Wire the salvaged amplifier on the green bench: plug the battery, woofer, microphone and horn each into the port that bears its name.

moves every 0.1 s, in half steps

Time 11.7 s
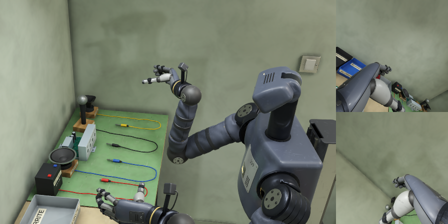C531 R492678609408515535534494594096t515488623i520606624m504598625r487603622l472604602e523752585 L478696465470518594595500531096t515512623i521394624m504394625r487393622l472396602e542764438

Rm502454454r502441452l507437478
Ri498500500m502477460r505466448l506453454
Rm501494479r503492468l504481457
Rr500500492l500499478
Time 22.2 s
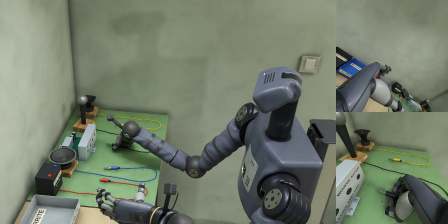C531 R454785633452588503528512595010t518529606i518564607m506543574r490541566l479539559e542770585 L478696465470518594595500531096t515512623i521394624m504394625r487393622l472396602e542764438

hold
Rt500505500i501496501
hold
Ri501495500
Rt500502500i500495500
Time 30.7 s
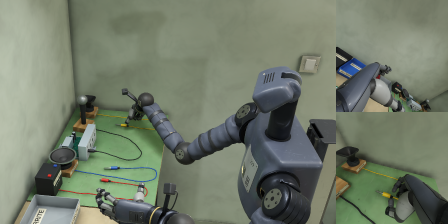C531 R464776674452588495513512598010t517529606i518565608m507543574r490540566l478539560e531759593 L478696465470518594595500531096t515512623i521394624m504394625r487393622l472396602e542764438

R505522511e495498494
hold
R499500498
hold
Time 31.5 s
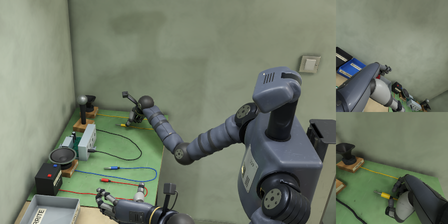C531 R463779675452588496514513598010t517529606i518565608m507543574r490540566l478539560e531758592 L478696465470518594595500531096t515512623i521394624m504394625r487393622l472396602e542764438

R483518501
R487518500
R491518500
R494516501
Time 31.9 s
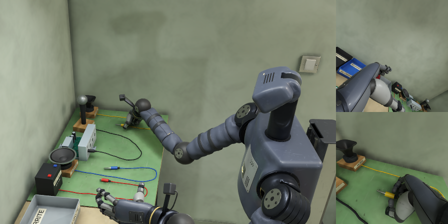C531 R460783676452588496514512598010t517529606i518565608m507543574r490540566l478539560e531758592 L478696465470518594595500531096t515512623i521394624m504394625r487393622l472396602e542764438

R496510500
R498506501
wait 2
R499504498
Rt500504500i500496500
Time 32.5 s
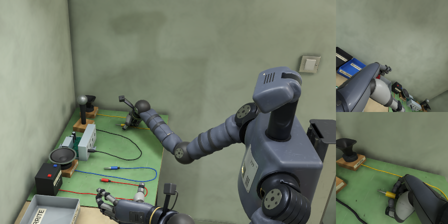C531 R460785676452588497514511598010t517529606i518564607m507543574r490540566l478539560e531758593 L478696465470518594595500531096t515512623i521394624m504394625r487393622l472396602e542764438

Rt500505500
Ri500495500
Ri500496500
Rt500502500i500496501
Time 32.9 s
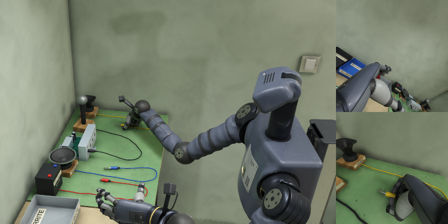C531 R460785676452588497514512598003t517534606i518560607m507543574r490540566l478539560e531758593 L478696465470518594595500531096t515512623i521394624m504394625r487393622l472396602e542764438

Rt500499499i500499499
Rt501503498i501496498m500500498r500500497l501501498
Rt501507496i501493496m500500497
R500500500t501508496m500500497r500500497l501500497
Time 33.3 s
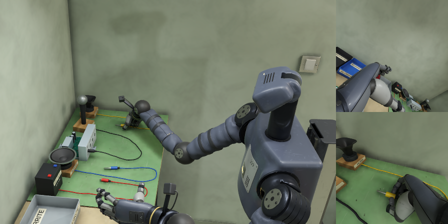C531 R460785676452588496514512598002t518534605i519558607m507543572r490540564l479539558e531758593 L478696465470518594595500531096t515512623i521394624m504394625r487393622l472396602e542764438

R499490498t501509496i501491496m500500497r500500497l501500497
R497474495i502491496m500500497r500500497
R498452490t501505498i501494498m500500497r500500497l500500498
R497436479t501503499i501496499m500500497r500500497l500500498
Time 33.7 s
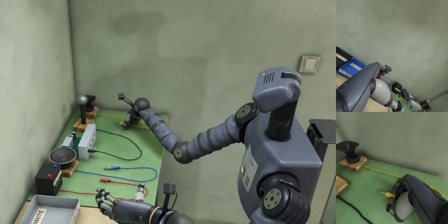C531 R459780675452588496514512598001t518535606i519558607m507543568r490540561l479539555e529757592 L478696465470518594595500531096t515512623i521394624m504394625r487393622l472396602e542764438

R495440456497500499500m500500497l500500498
R491454434495500498500t500503498m500500497r500501497l500501498
R488474417493498499500t500504498i501496497m500500497l500501498
R489490410491498500500t500505498i501495497m500501498
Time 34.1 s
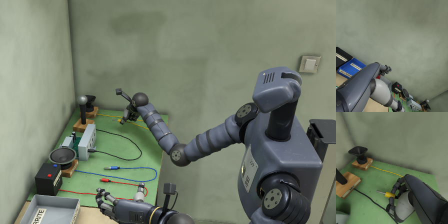C531 R458770662453588494514515598002t518534606i519558608m507543565r490541558l479540553e526756584 L478696465470518594595500531096t515512623i521394624m504394625r487393622l472396602e542764438

R490500408491498500500t501506497i501494496r499501499l500501499
R490500408493498499500t500505498i500495498m500501499l500501499
R488500408493498499500t500503498i500496498m500501499r500501499e515518460
R488502408491500500500t500503499r500501499e525528482
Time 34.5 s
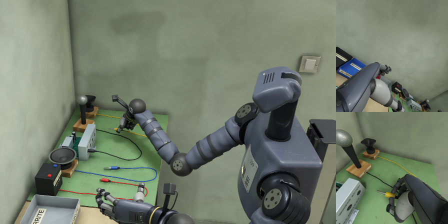C531 R455770642453587488513520597002t517534606i518558608m507545563r490542557l478541551e527758572 L478696465470518594595500531096t515512623i521394624m504394625r487393622l472396602e542764438

R488502408491498500500t501504499e528528489
R487504411491498500500t501505498i501495497r500501499e527524496
R483520426t501506497i501494496e524520500
R477536447t501507496i502493496e519518507
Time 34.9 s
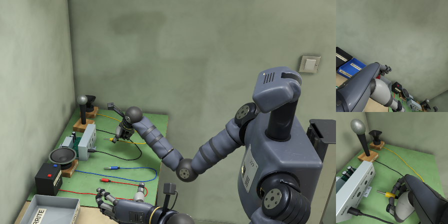C531 R453771625453587484512525596002t518534606i518558607m507545563r490543556l478541551e533764571 L478696465470518594595500531096t515512623i521394624m504394625r487393622l472396602e542764438

R469532472t500506497i501494497e508508516
R470520492t500503499i500496498e497496517
R480508500t500504499i500496498
Rt501503499
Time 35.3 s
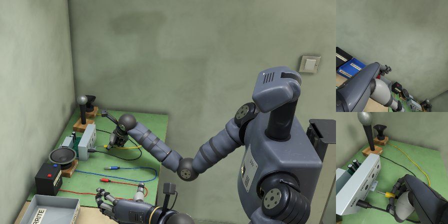C531 R447777620453587483512525596002t517534606i518558607m507545563r490543556l478541551e533764573 L478696465470518594595500531096t515512623i521394624m504394625r487393622l472396602e542764438

hold
hold
hold
R490498502498500501500
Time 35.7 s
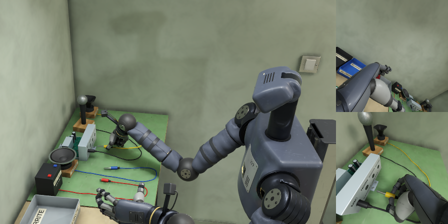C531 R447777619453587483512525596003t518534606i518558607m507545563r490543556l478541551e533764574 L478696465470518594595500531096t515512623i521394624m504394625r487393622l472396602e542764438

R479498503499502503500
R473498504
R472498502
R477498502
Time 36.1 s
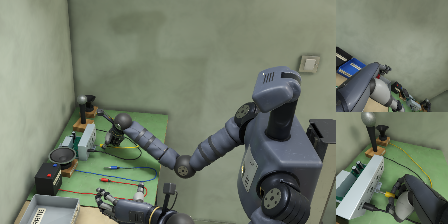C531 R443776620452586483513526596003t518534606i518558607m507545563r490543556l478541551e530761574 L478696465470518594595500531096t515512623i521394624m504394625r487393622l472396602e542764438

R481498502
R485500500
R487500500
R489500501
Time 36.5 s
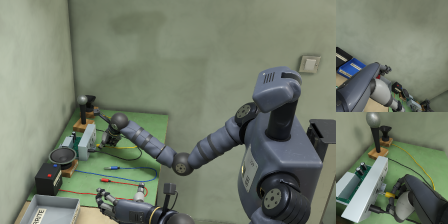C531 R438776620452586483513526596003t518534606i518558607m507545563r490543556l478541551e528759575 L478696465470518594595500531096t515512623i521394624m504394625r487393622l472396602e542764438

R492500502
R496500500
hold
R500498500
hold
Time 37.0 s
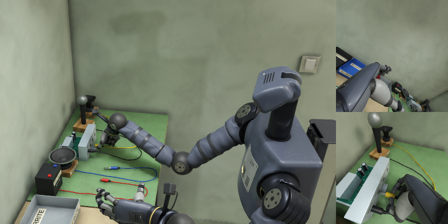C531 R437776620452586483513526596003t518534606i518558607m507545563r490543556l478541551e527758575 L478696465470518594595500531096t515512623i521394624m504394625r487393622l472396602e542764438

R498500501t500505498i501495497m500500501r500500501
R491500500t501510495i502490494m500500502l500500501
R485498500t501515492i503486491m500500501
R480498500
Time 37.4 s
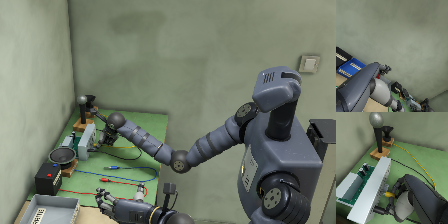C531 R435776621452586483513526596002t517535606i518558607m507545564r490543557l478541552e526757576 L478696465470518594595500531096t515512623i521394624m504394625r487393622l472396602e542764438

R478498501t503517491i504483490m500500499l500500499
R476498500t503520488i504480486r500500499
R474498501t504523486i505478484
R474498501t505526483i506475480
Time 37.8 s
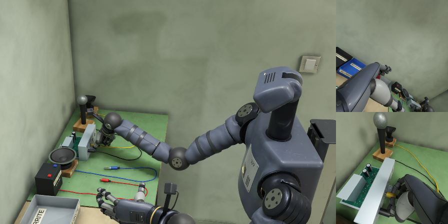C531 R432776621452586483513526596001t515535605i518558608m507545563r490543556l478541551e524754577 L478696465470518594595500531096t515512623i521394624m504394625r487393622l472396602e542764438

R476498500t507528480i507473477
R478498501t508530477i508471473
R478498501t508530476i508471474
hold
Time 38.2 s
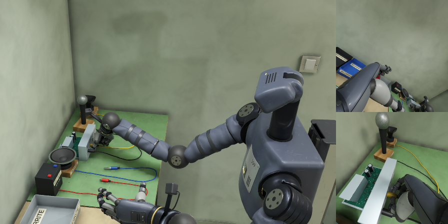C531 R430776620453586483513526596000t514537605i518559608m507545563r490543556l478541551e522752577 L479696465470518594595501531096t515512623i521394624m504394625r487393622l472396602e542764438

Rt508529477
R486498504
R494498505
R498500505
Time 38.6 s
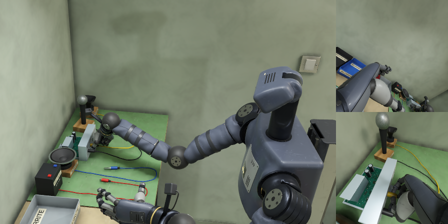C531 R430776620452586483513526596000t514538605i518560608m507545563r490543556l478541551e523752577 L478696465470518594595500531096t515512623i521394624m504394625r487393622l472396602e542764438

R502500504
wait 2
R500498504 L501500502
hold
Rt506523484i506475482
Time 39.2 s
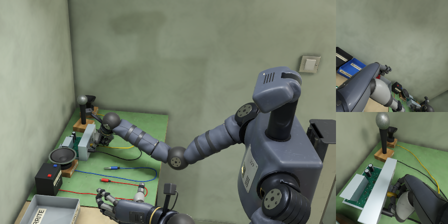C531 R430776620452586483512526596000t515537605i518559608m507545563r490543556l478541551e523753577 L478696465470518594595500531096t515512623i521394624m504394625r487393622l472396602e542764438

R501500502t502509495i502490495
R500500500t500499500i500501500
Rt500498500i500502500
R499500498t500497500i499504500
R499500498t500496500i499504500
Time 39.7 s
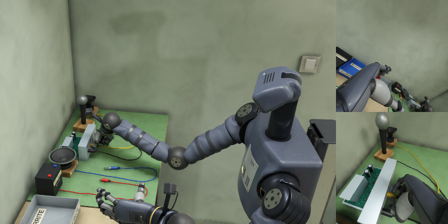C531 R431776621452586483513526596004t514535605i518561608m507545563r490543556l478541551e523753577 L478696465470518594595500531096t515512623i521394624m504394625r487393622l472396602e542764438

R500498500t501494501i499505499m500499505r500500503l501499504
R503490503t502496501i500502500m500498507r500499504l500499503
R511476504m500498508r500498507l501498506
R522458505t502500500i500499500m500500506r500499504l500499503
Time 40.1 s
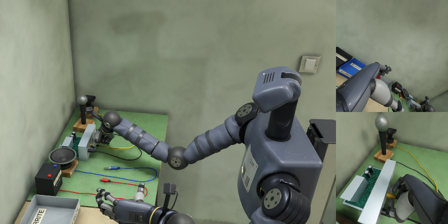C531 R431774621452586483513526596010t516529606i517565608m507543570r490541560l478540555e523753577 L478696465470518594595500531096t515512623i521394624m504394625r487393622l472396602e542764438

R533448500502498499500r499501503l500500503
R548462475504490500500t501500500m500501502r500500502l500500502e525532486
R561486447509482500500r500500502l501499502e547556474
R569502430512478501500l501499502e563566469
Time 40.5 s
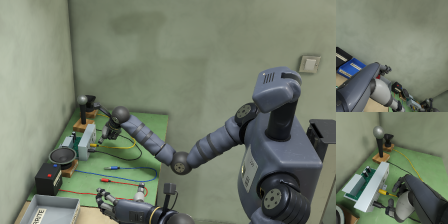C531 R441766616453587483506522597010t517530606i517565608m507544573r490541564l478539558e528759573 L478696465470518594595500531096t515512623i521394624m504394625r487393622l472396602e542764438

R569508426512476501500r500499501e570564479
R567512425511474499500r500499501e575558490
R564518428511476499500m499500501r500499501e574552492 L500500500
R553532442507484501500e569544506
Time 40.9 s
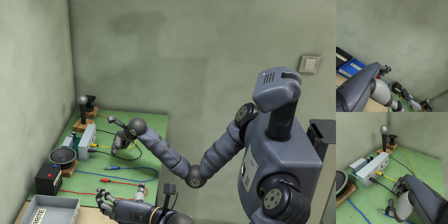C531 R455768601455588483489514599010t517529606i517565608m506544574r490540565l479539559e543771570 L478696465470518594595500531096t515512623i521394624m504394625r487393622l472396602e542764438

R540546457m500500501e561536509
R525548473
R515538484
R507522492
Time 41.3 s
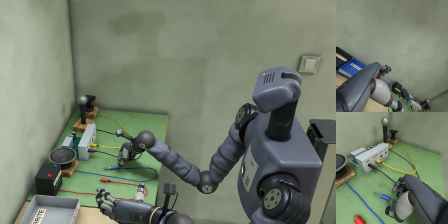C531 R462778594455588483487512598010t517529606i517565608m506544574r490540566l479539559e554777570 L478696465470518594595500531096t515512623i521394624m504394625r487393622l472396602e542764438

hold
hold
hold
R495504498499502498500
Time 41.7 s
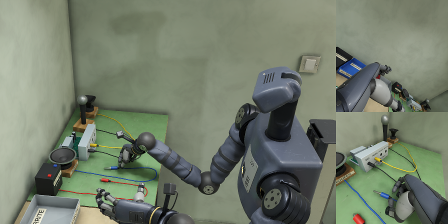C531 R462779594455588483487513598010t517529606i517565608m506544574r490540566l479539559e555778570 L478696465470518594595500531096t515512623i521394624m504394625r487393622l472396602e542764438

R489510496501504497500
R484516494502506499500e493496503
R484520494500506500500e495498509
R488520497500504500500e498500514
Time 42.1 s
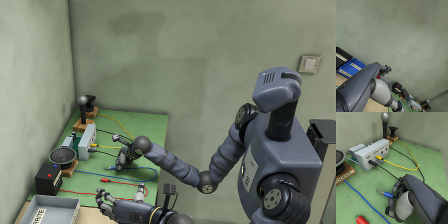C531 R459782593456588485491512599010t517529606i517565608m506544574r490540566l479539559e553777570 L478696465470518594595500531096t515512623i521394624m504394625r487393622l472396602e542764438

R491518500e501500517
R494514501e503500512
R496510500
R497506499
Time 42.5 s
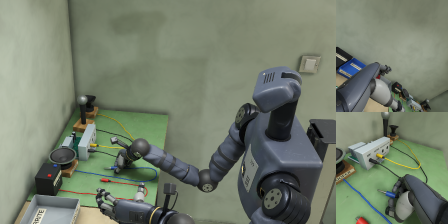C531 R458785593455588485491512599010t517529606i518564608m506544574r490540566l479539559e553777573 L478696465470518594595500531096t515512623i521394624m504394625r487393622l472396602e542764438

hold
hold
Rt500504500i500496500
Rt500505500
Ri500496500
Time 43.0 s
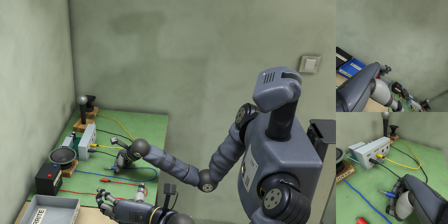C531 R457785593455588485491512599004t517533606i518561607m507544574r490540566l479539559e553777573 L478696465470518594595500531096t515512623i521394624m504394625r487393622l472396602e542764438

Ri500496501
Ri500496501
Rt500498499i500499500
Rt501503497i501497497m500500498r500500498l500501499
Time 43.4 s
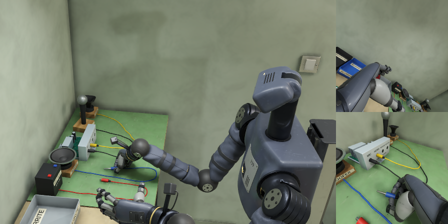C531 R457785593455588485491512599004t517533606i518559608m507544574r490540566l479539559e553777573 L478696465470518594595500531096t515512623i521394624m504394625r487393622l472396602e542764438

Rt501507496i501494496m500500497r500500497l501500497
R500500500t501509496i501493496m500500497
R501488502t501505498i501495498m500500497r500500497l501501497
R501474506t501504499i501495499m500500497r500500497l501501497
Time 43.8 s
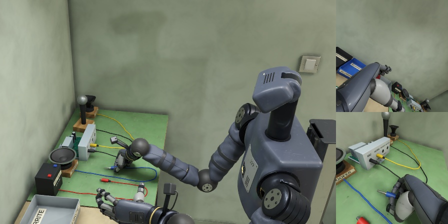C531 R457784593456588485491512599002t518535605i518559607m507544571r490540562l479539556e553777573 L478696465470518594595500531096t515512623i521394624m504394625r487393622l472396602e542764438

R497452512t500502499i500497499m500500497
R495436522m500500497r500500497l500500498
R494438545496506500500t500504499i501496499m500500497l500500498
R494456569490512498500m500500497r500501497l500500498
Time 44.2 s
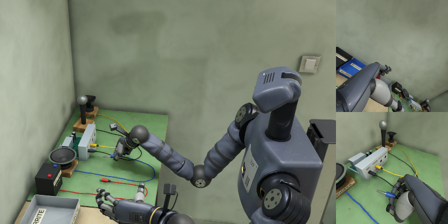C531 R456772600455588484494514599002t518534606i519558608m507544567r491540559l479540553e547773575 L478696465470518594595500531096t515512623i521394624m504394625r487393622l472396602e542764438

R493478585488516497500
R491492595488518497500i500495498m500500497l500501499
R492500596488520497500
R492504592489518496500m500501498r499501499
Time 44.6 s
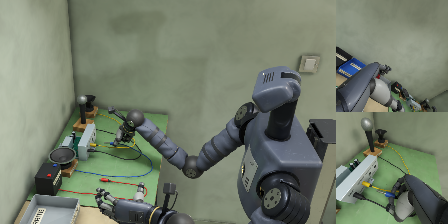C531 R455770617455588482505523597002t518534606i518558608m507544564r491541557l479541552e539768582 L478696465470518594595500531096t515512623i521394624m504394625r487393622l472396602e542764438

R486518575493514499500t500505498i501495497l500501499
R479532554r499501499e491488528
R472532531500502500500r500502499
R470520516500502500500t500506498i501494497
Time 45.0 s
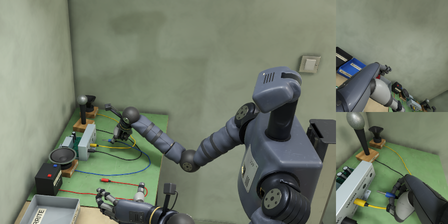C531 R450775630455587482512526596002t518534606i518558608m507545563r490542556l478542551e536765588 L478696465470518594595500531096t515512623i521394624m504394625r487393622l472396602e542764438

R479508503t501507497i502493496
Rt501505498i501495497
hold
hold
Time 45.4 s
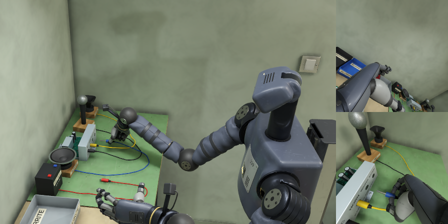C531 R448776630455587482512526596002t518534606i518558608m507545563r490543556l478542551e535763588 L478696465470518594595500531096t515512623i521394624m504394625r487393622l472396602e542764438

hold
R490500502
R479500503
R475498503
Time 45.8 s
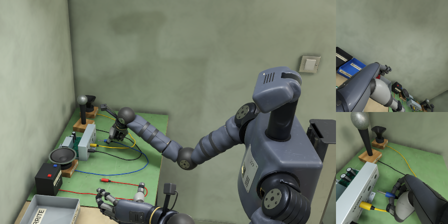C531 R445777630455587482512526596002t518534606i518558608m507545563r490543556l478542551e533762588 L478696465470518594595500531096t515512623i521394624m504394625r487393622l472396602e542764438

R474500501
R477498502
R481500502
R486498502
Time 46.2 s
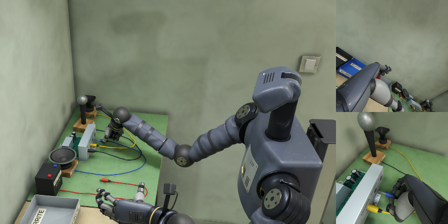C531 R440776631455587482512526596002t518534606i518558608m507545563r490543556l478542551e530759589 L478696465470518594595500531096t515512623i521394624m504394625r487393622l472396602e542764438

R487500501
R487498501
R489500501
hold
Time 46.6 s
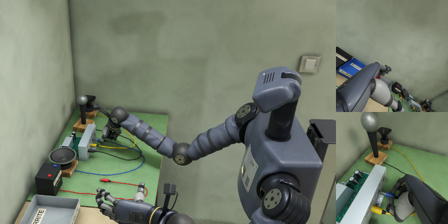C531 R438777631455587482512526596002t518534606i518558608m507545563r490543556l478542551e528757589 L478696465470518594595500531096t515512623i521394624m504394625r487393622l472396602e542764438

hold
hold
R493500499t501508496i502491495m500500501r500499501l500500501
R485498500t501514493i503487492
R478498501t501516491i503485490
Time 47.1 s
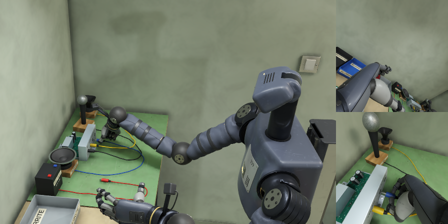C531 R437777631455587482512526596002t518535606i519558608m507545563r490543556l478542551e527755589 L478696465470518594595500531096t515512623i521394624m504394625r487393622l472396602e542764438

R476498500t503518490i504483488r500501500
R476500500t504521488i505480486m500500499l500500499
R476498500t504523485i505478483r500501499
R474498501t506526483i506475480
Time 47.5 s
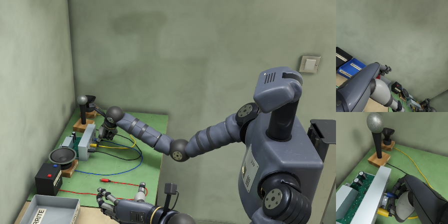C531 R434776631455587482513526596001t516535606i518558608m507545563r490543557l478542551e525752589 L478696465470518594595500531096t515512623i521394624m504394625r487393622l472396602e542764438

R472498502t507528480i507473477
R476498500t508531477i508471474e483480492
R480498500t508530476e484482490
R479498503t508530476e487484495
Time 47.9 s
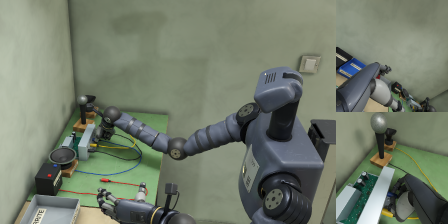C531 R431776631455588482513526596000t515537605i518559608m507545563r490543556l478542551e522750588 L479696465470518594595501531096t515512623i521394624m504394625r487393622l472396602e542764438

R482498504i508470474
R489498505
R494500507
R501500506
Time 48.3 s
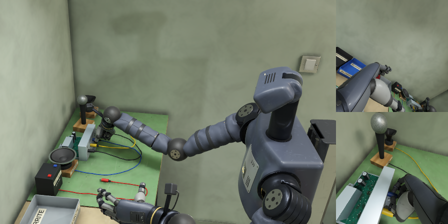C531 R431776631455587482513526596000t514538605i518560608m507545563r490543556l478542551e523750587 L478696465470518594595500531096t515512623i521394624m504394625r487393622l472396602e542764438

R503500505
R502500504
R503500505
L499500503
hold
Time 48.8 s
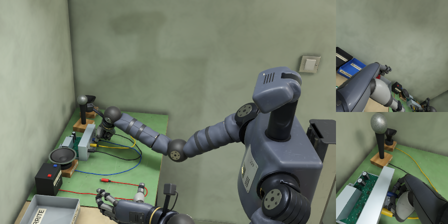C531 R431776631455587482512526596000t515538605i518560608m507545563r490543556l478542551e523751587 L478696465469518594595500531096t515512623i521394624m504394625r487393622l472396602e542764438

Rt506523483i506475482
R502500504t502509495i502490495
R501500502t500499500i500501500
R500500500t500498500i500503500
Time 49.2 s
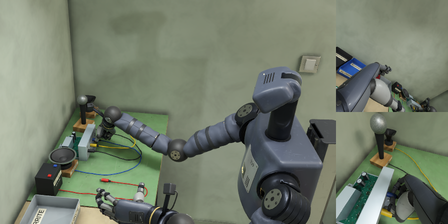C531 R432776631454587482512526596002t515536606i518560608m507545563r490543556l478542551e523751587 L478696465470518594595500531096t515512623i521394624m504394625r487393622l472396602e542764438

R499500498t500497500i499504500 L502500499
Rt500497500i499504500
Rt501494500i499504500m500499505r500498503l501499504
R503490501t502496500i500502499m500498507r500499503l500499503
